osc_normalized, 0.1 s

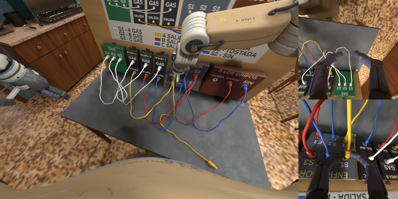R 530 -141 188, 53 -9 -84, 18 98 1, 9, tips 0 -14 145, 0 12 146. L 340 364 241, 21 -4 -98, 17 99 0, 27, tips 0 22 146, 0 -22 146. Base. Head 0 54. Camera 93 2 566, 58 0 -81, 0 -100 0

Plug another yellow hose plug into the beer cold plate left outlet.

[0.045, -0.014, -0.024, 0.004, -0.002, -0.067, 1.00, 0.000, 0.000, 0.000, 0.000, 0.000, 0.000, 0.000, 0.000, 0.000, 0.000, 0.000, 0.000, 0.57, 0.000, 0.000, 0.000, 0.000, 0.000, 0.000, 0.000, 0.000, 0.000, 0.000, 0.000]
